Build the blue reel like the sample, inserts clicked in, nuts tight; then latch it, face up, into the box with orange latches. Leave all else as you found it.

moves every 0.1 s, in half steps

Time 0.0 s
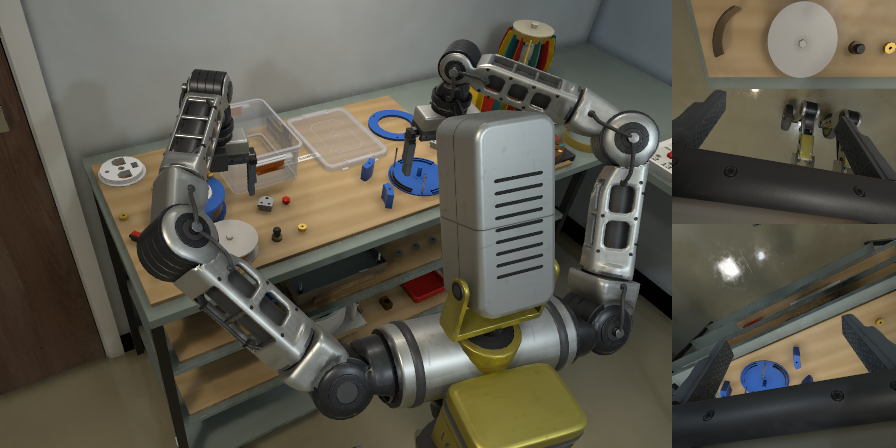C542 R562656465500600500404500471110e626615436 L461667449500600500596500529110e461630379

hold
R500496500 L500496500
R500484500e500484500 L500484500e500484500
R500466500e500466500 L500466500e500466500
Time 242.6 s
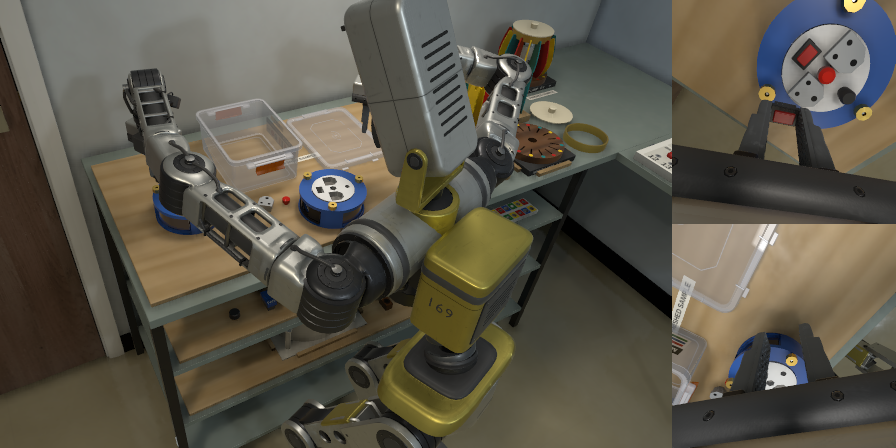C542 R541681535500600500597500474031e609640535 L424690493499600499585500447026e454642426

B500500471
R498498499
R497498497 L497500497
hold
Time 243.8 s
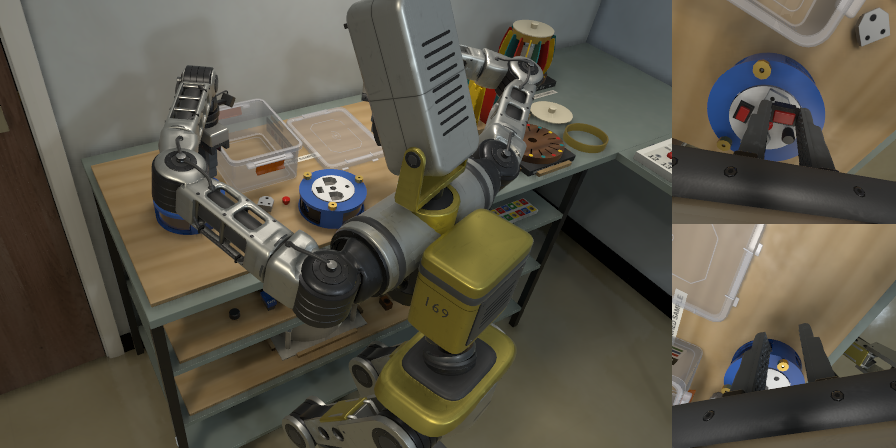C542 R544681535500600500596500471031e615640532 L449691499499600500571501430026e451641426

L630502509500532497500
L631502507498532499500
L631500507500532500500
L629500508500530500500
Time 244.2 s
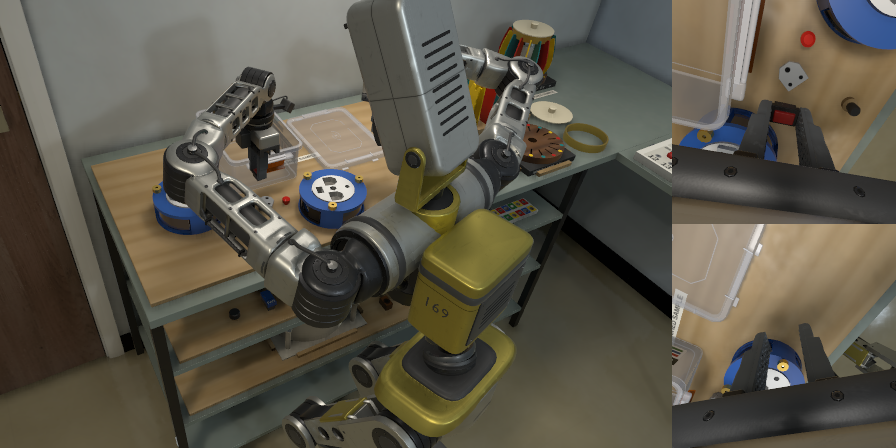C542 R544681535500600500596500471031e615640532 L477691500499600500553501415026e454639431

L629502508500530497500e539494540
L627504509500530497500e547492544
L619506507500530500500
L603512507500526500500
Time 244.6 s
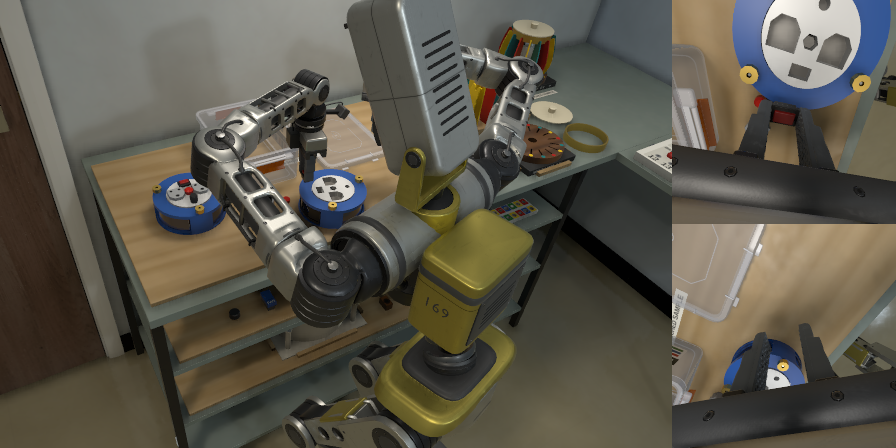C542 R544681535500600500596500471031e615640532 L503692502499600500533500405026e464638440

L564522504501516498500
L524528502
L503520500
L500508500
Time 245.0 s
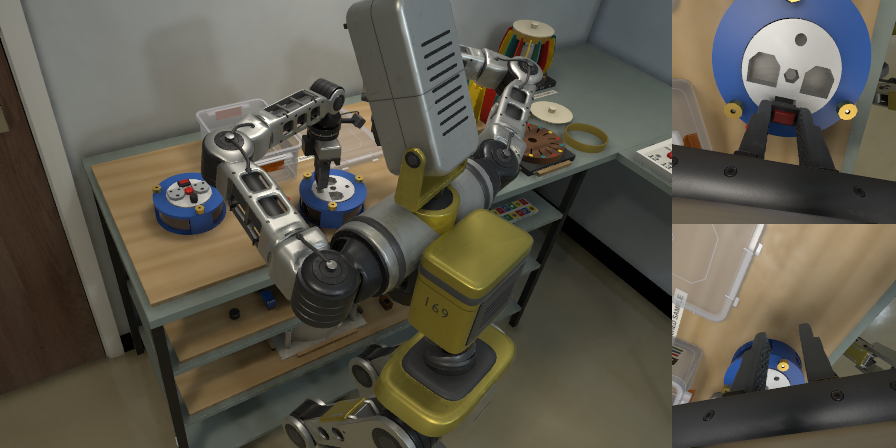C542 R544681535500600500596500471031e615640532 L509696502500600501528501404026e467641443

hold
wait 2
L498504499
L497510500
L497512500
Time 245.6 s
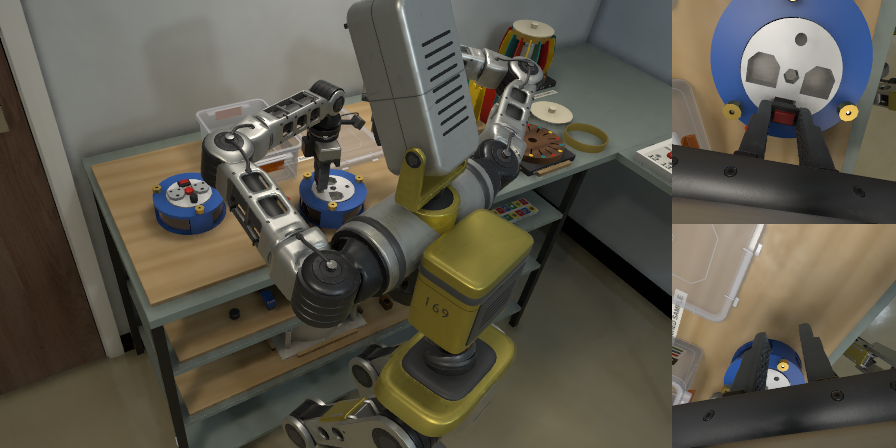C542 R544681535500600500596500471031e615640532 L509697502500600500528500404026e467642443

L500512500
L500512500
L500512500
L500510500
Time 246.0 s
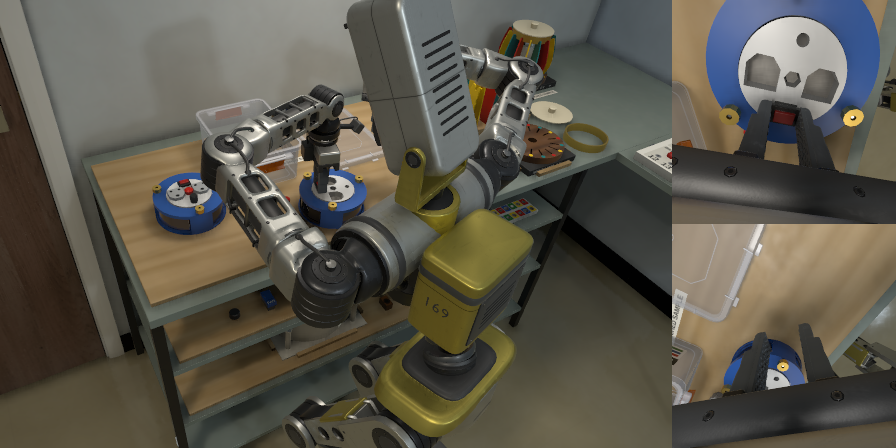C542 R544681535500600500596500471031e615640532 L508700502500600500528500404026e467643443

L500510500
L500508500
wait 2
L500506500
L500508500
L500510500
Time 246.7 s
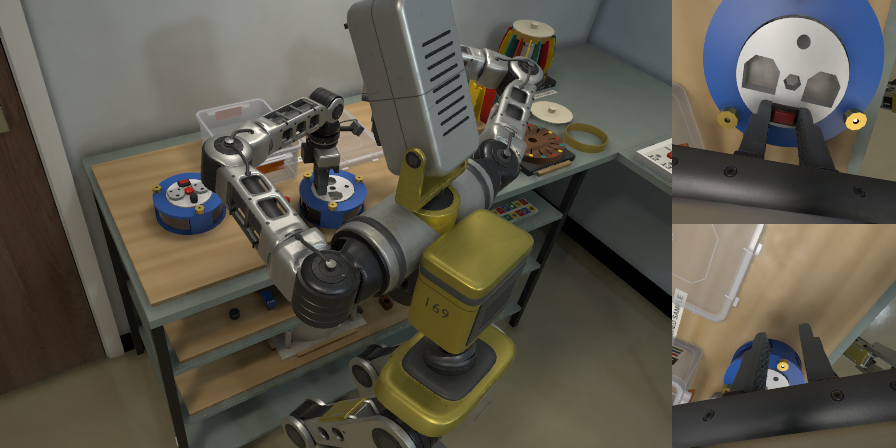C542 R544681535500600500596500471031e615640532 L508701502500600501529501404026e467644443

L500514500
L500516500
L500518500
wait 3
L501522498
L501526498
L500528497
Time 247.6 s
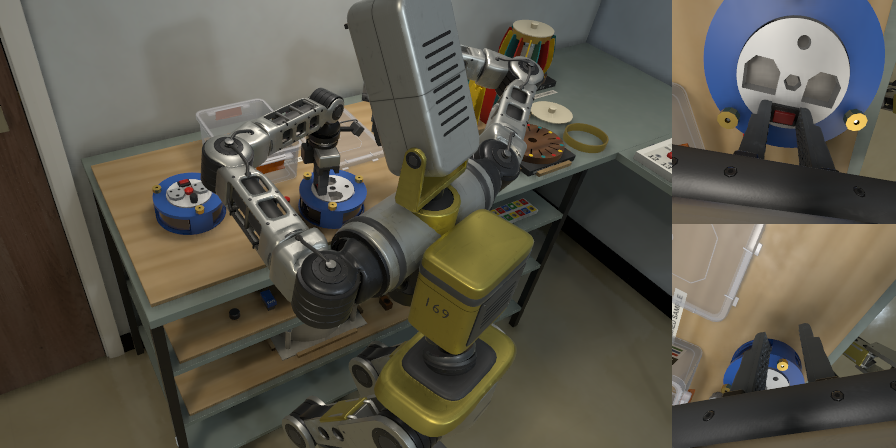C542 R544681535500600500596500471031e615640532 L509701503500600501529501404026e467644443

L500532497
hold
L500530500497502500500
hold
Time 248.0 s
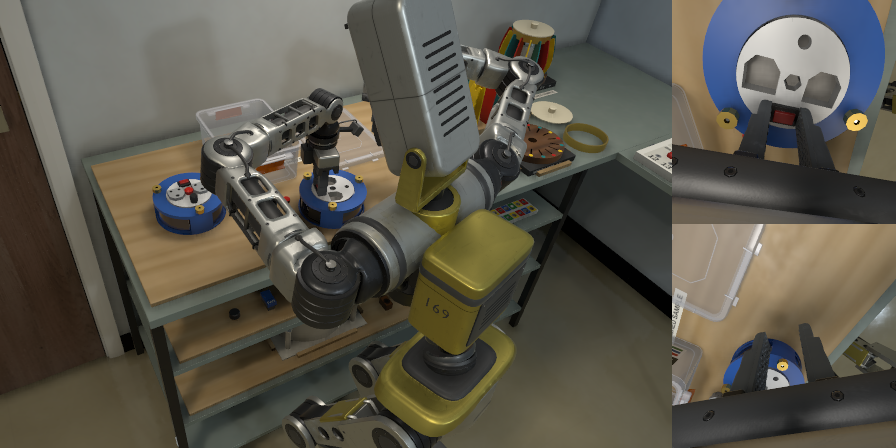C542 R544681534500600500596500471031e615640532 L508702502501600501529501404026e467644443

hold
L501524498
L501516498
L501508498
L501502498
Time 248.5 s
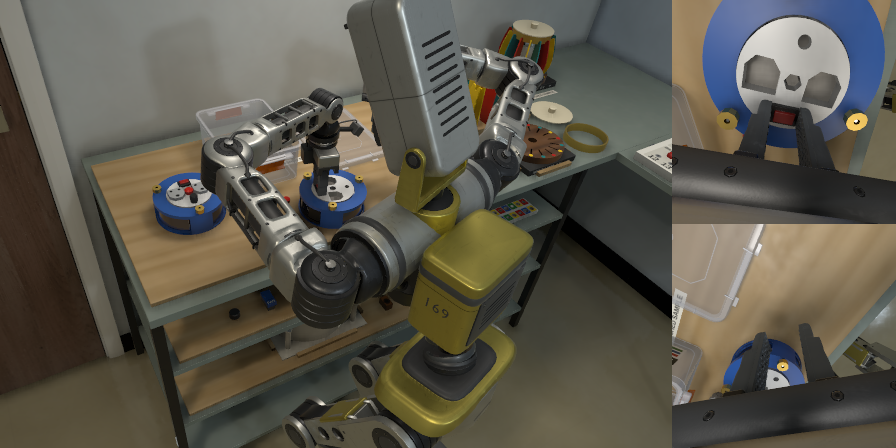C542 R544681535500600500596500471031e615640532 L508702502501600501528500404026e467644443

hold
hold
L500502500500500500510
L500502500500500500509
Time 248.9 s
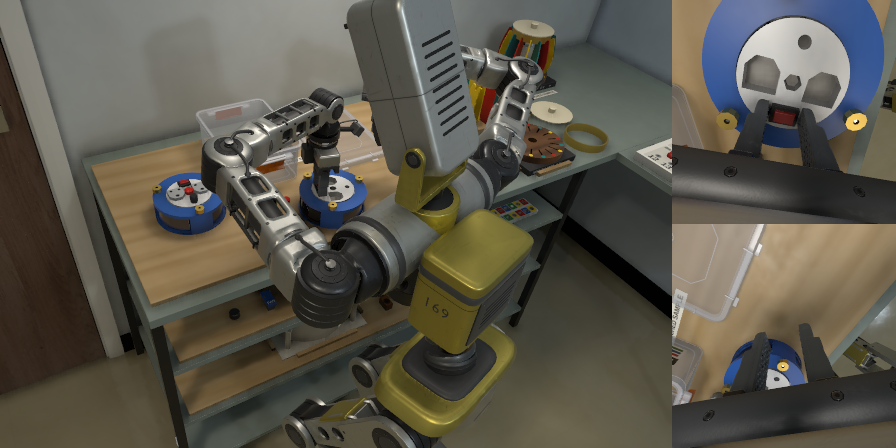C542 R544681535500600500596500471031e615640532 L509702502500600501528500404036e467644443

hold
hold
hold
hold
L500488500e501486498
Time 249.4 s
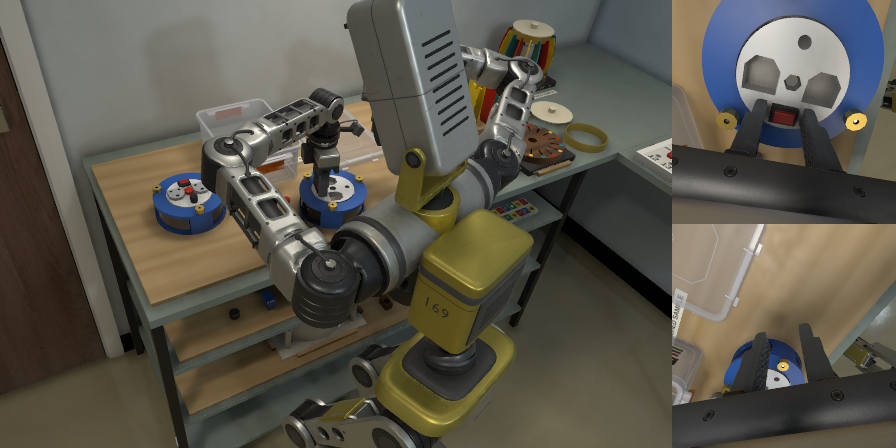C542 R544681535500600500596500471031e615640532 L509701502500600500528500404035e467644443

L497472500500504500500
L486456501500520500500
L473452504499540502500
L462466508499556502500
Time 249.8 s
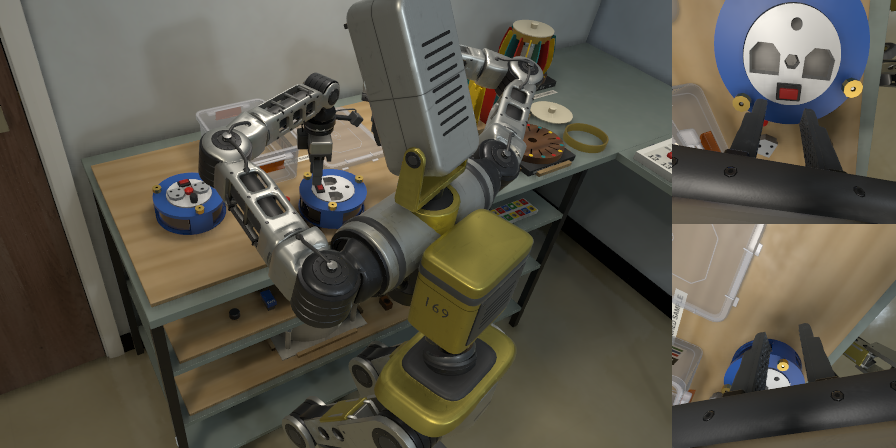C542 R544681535500600500596500471031e615640532 L505693503500600500508500400035e466640442

L460486508500564500500
L457498508500568500500
L456504506500568500500e486506491
L456512506500568500500e486508491
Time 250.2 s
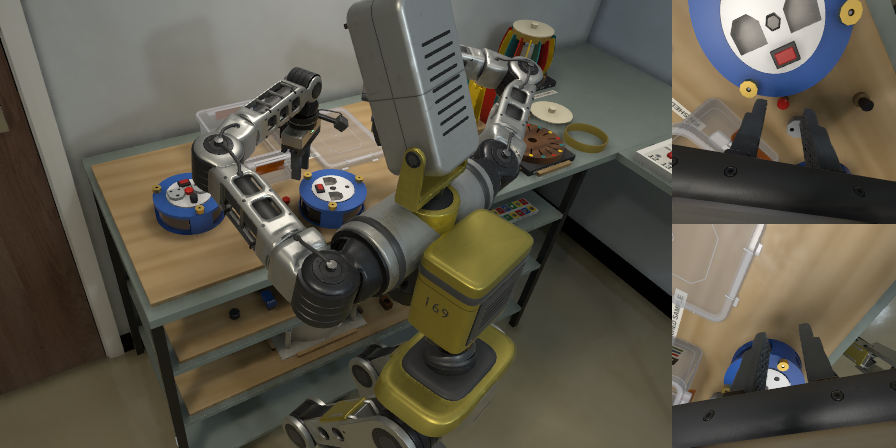C542 R544681535500600500596500471031e615640532 L495692504500600500460500408035e464641440

L458524507500566500500e488512493
L465548508499554502500
L476566504499538502500
L489560501500522500500
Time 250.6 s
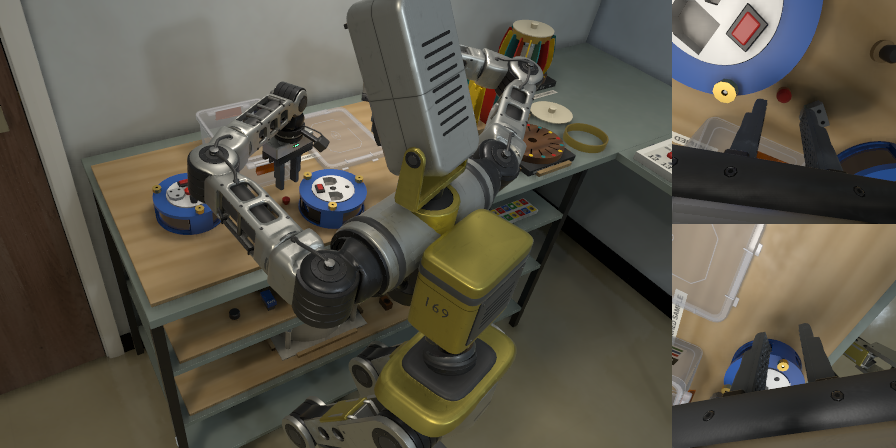C542 R544681535500600500596500471031e615640532 L489703505500600499431499428035e462646439

L496540499
L500520500
hold
hold
hold
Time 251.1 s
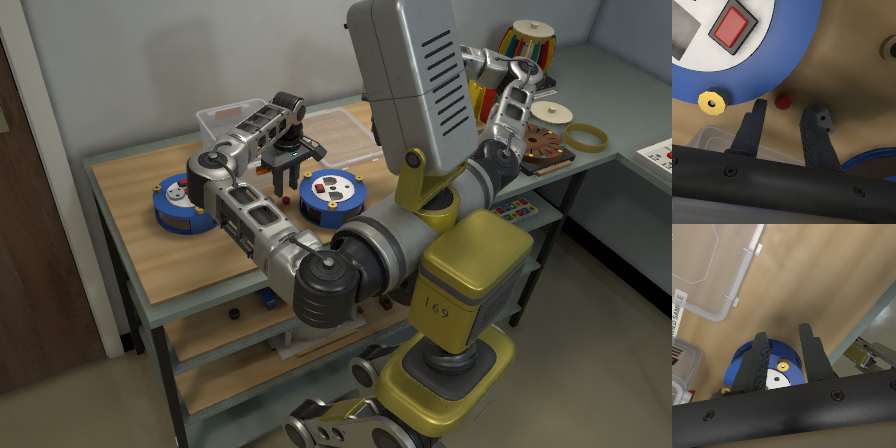C542 R544681535500600500596500471031e615640532 L489707505500600499429499429035e461649439

L500514500500500500492
L500528500
L500536500
L500532500
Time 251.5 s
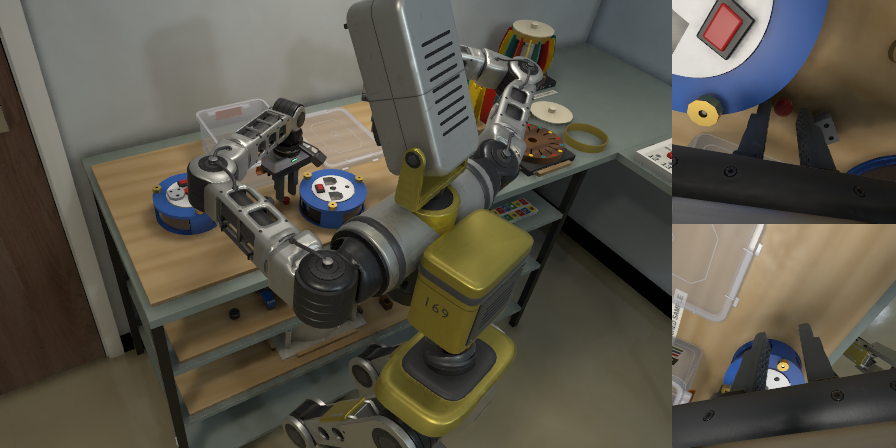C542 R544681535500600500596500471031e615640532 L489711505500600499429499429027e461652439

L500518500
L500506500
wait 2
L500500500500500500473
hold
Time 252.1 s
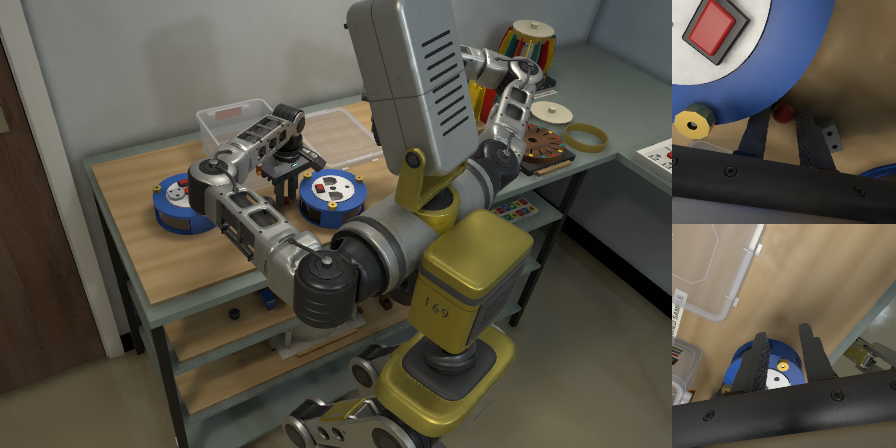C542 R544681535500600500596500471031e615640532 L489714505500600499429499429027e461653439

hold
hold
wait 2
L500488500
L500474500
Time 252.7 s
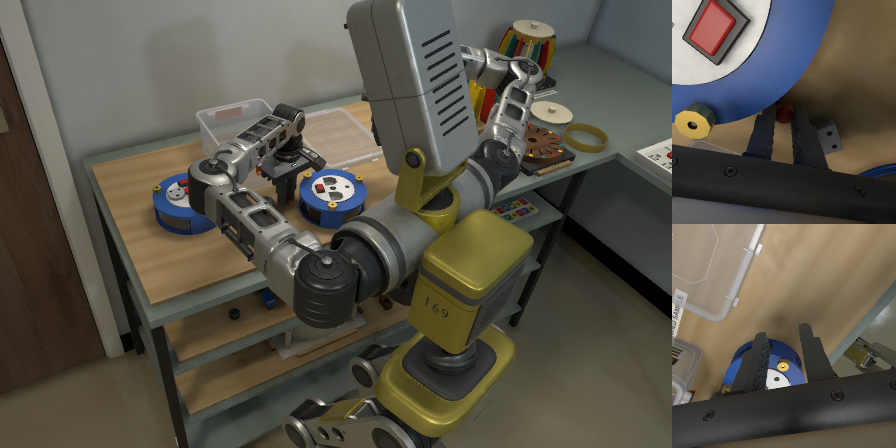C542 R544681535500600500596500471031e615640532 L489713505500600499429499429017e461653439

L500452500
L501434498e501458498
L500422500
L500426500
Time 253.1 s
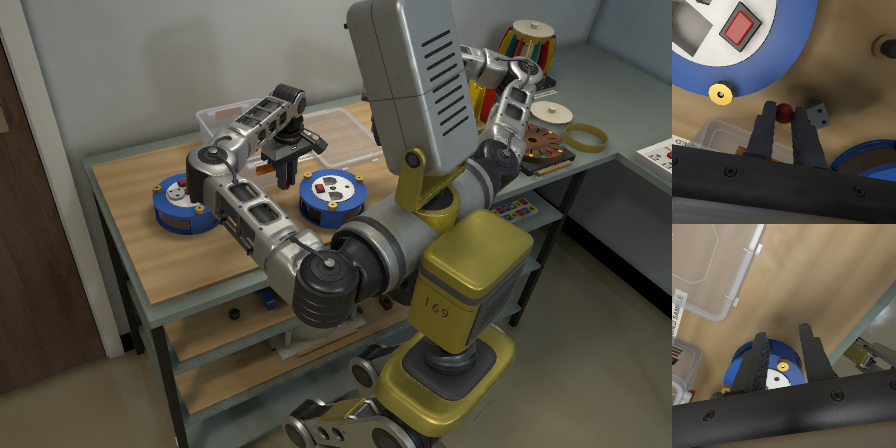C542 R544681535500600500596500471031e615640532 L489700505499600500429499429017e461645439

L502444501
L500466500
L500486500
L500496500
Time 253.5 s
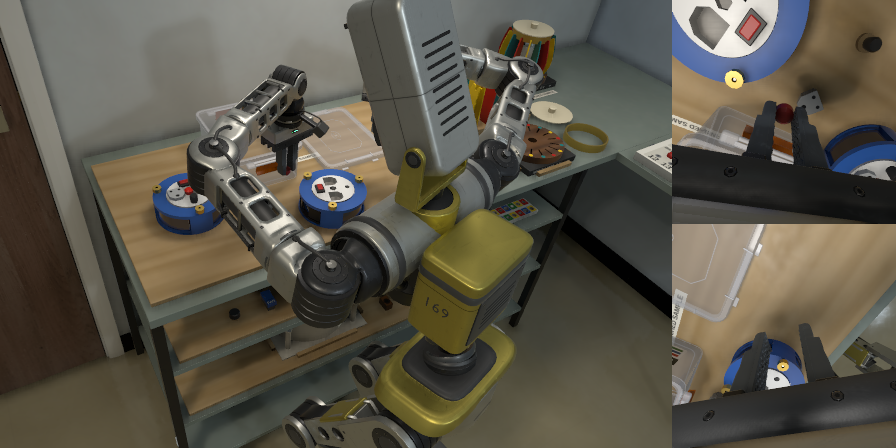C542 R544681535500600500596500471031e615640532 L489692505500600499429499429017e462642439

hold
hold
L500500500 B500500499
B500500490
B500500478
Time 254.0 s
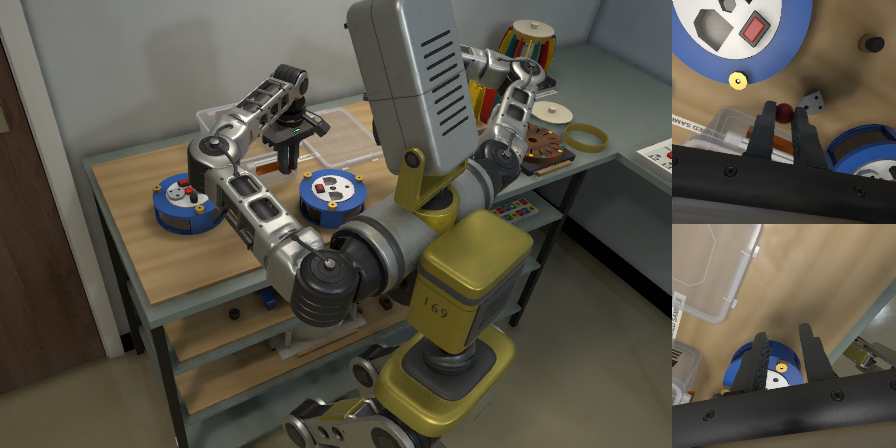C542 R546681535500600500595500469031e616640531 L491692507500600500428499430017e462642440

L502500501 B500500471
B500500477
hold
hold
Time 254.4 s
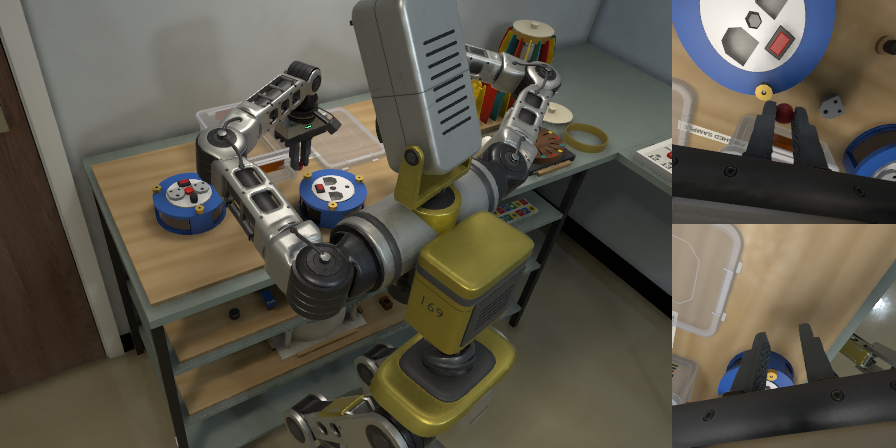C542 R553681535500600500593500464031e623640527 L496692510499600499424499434017e464642446

hold
hold
hold
L510498498500488500500
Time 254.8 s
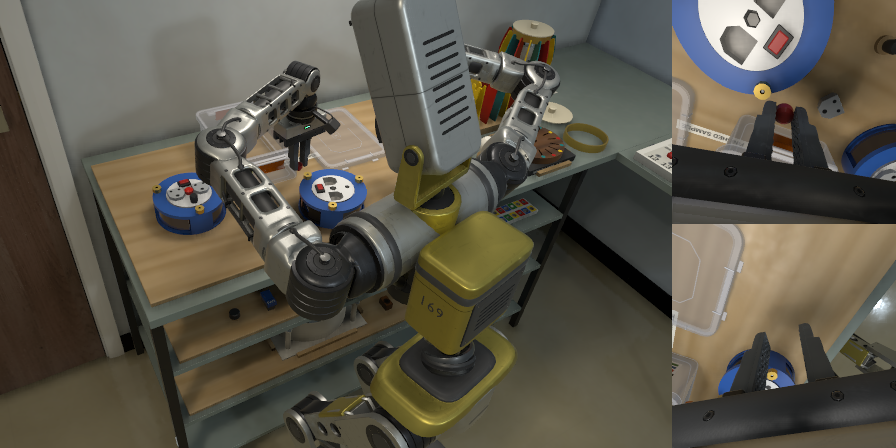C542 R553681535500600500594500465031e623640528 L496692510500600499425499434017e464642446

L522496495500472500500
L540492489500454500500
L551490485500438500500
L558490483500428500500e516484508
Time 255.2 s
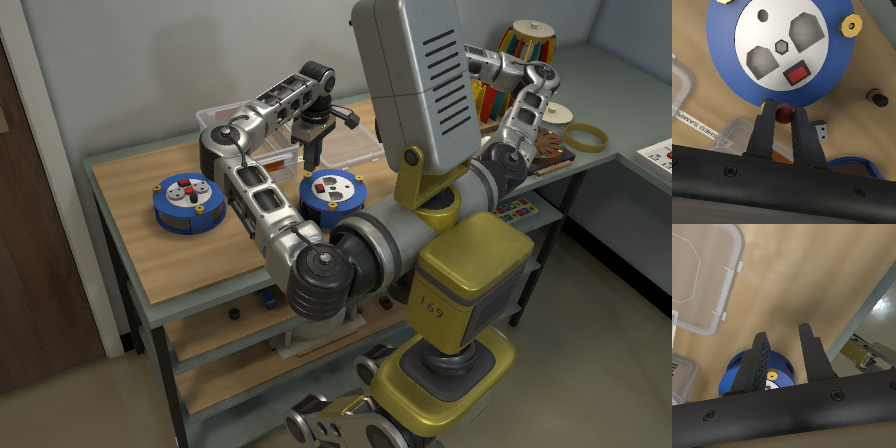C542 R553681535500600500594500465031e623640528 L505690508500600500455499411017e466641447

L560494484500426500500e519482508
L557512485500432500500
L547532487500442500500
L528542492501464498500
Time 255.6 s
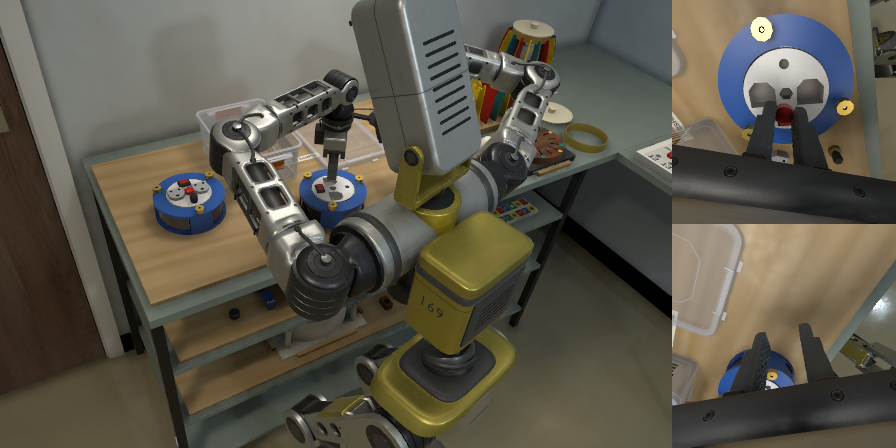C542 R553681535500600500594500465031e623640528 L516694505500600500499500400017e470639449

L510538498501486498500
L501522498500496500500
hold
L500500500
